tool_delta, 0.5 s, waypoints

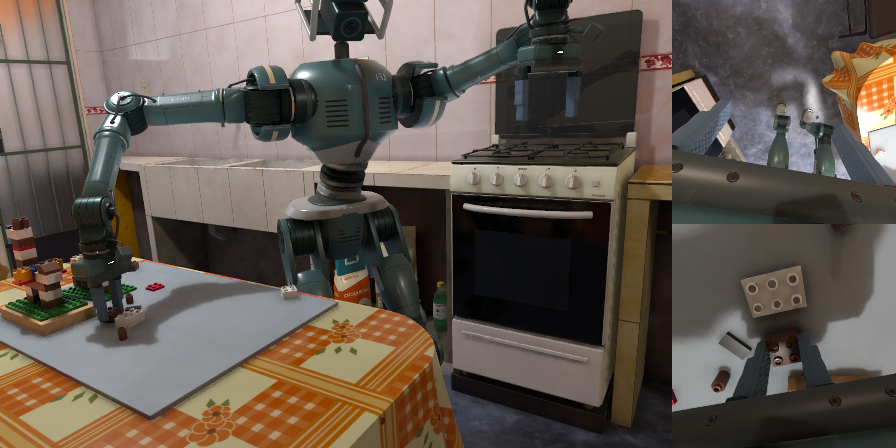R -490 382 957, 0 100 0, -36 0 -93, 30. L 402 37 972, 0 100 0, -93 0 -37, 110. Base. Camera 411, -1 23 97, 100 6 0

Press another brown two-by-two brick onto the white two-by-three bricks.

R457474429500500500470 B500499500
